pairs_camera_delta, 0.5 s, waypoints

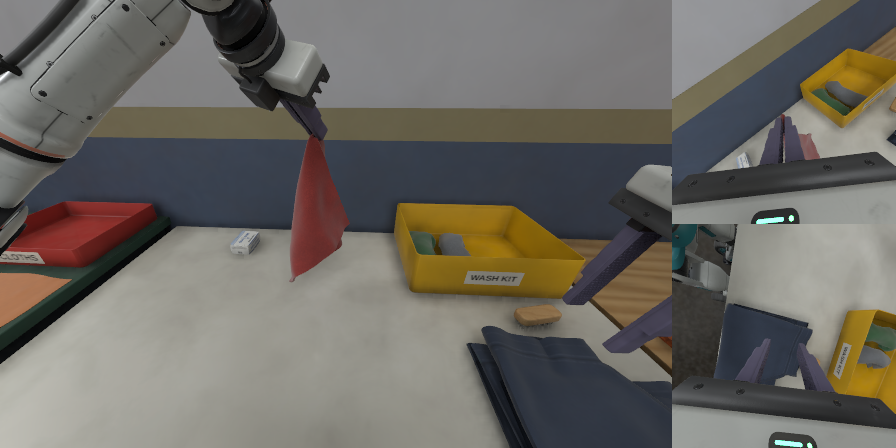R 312 111 298, -10 80 60, -3 -60 80, 50. L -34 -165 440, 31 19 93, 83 42 -36, 5. Base. Head 0 29. Camera 462, 0 -88 -48

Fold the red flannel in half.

R: position x=+4 y=+2 z=-3 rotation rx=+0.0 ry=+0.4 rz=+0.2 | L: position x=+39 y=-1 z=+1 rotation rx=-0.2 ry=+3.2 rz=+1.8 grip=+1 | base forward=+0 left=+0 turn_left=+2.9 | head pan=+0.2 tilt=+0.0
